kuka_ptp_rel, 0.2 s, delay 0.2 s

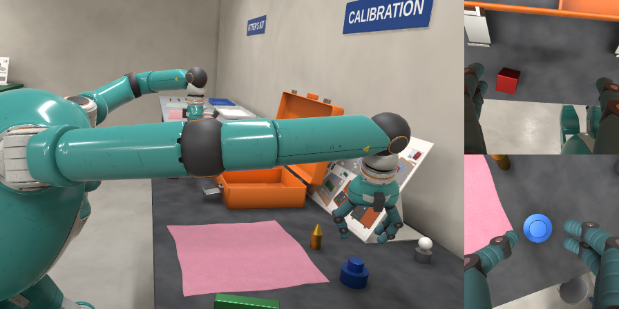R joints 123 63 -88 36 122 -84 17, 709 -348 117, 18 32 -93, 95 -31 8, 52, tips 0 -35 146, 12 33 146, -12 33 146. L joints 113 91 -63 114 -73 98 -38, 458 295 132, 0 0 -100, 0 -100 0, 126, tips 0 75 145, 12 -74 147, -12 -74 147. Torso joints 340. Base. Camera 269 -949 441, 25 94 -25, 97 -24 7

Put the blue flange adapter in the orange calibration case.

R: PTP_REL {A1 -1.52, A2 0.61, A3 -2.64, A4 2.74, A5 2.20, A6 3.72, A7 0.10}
R: GRIP(52.3)
L: PTP_REL {A1 -0.22, A2 0.01, A3 -0.11, A4 0.05, A5 -0.10, A6 -0.21, A7 -0.06}
SET_torso({t1 1.3})
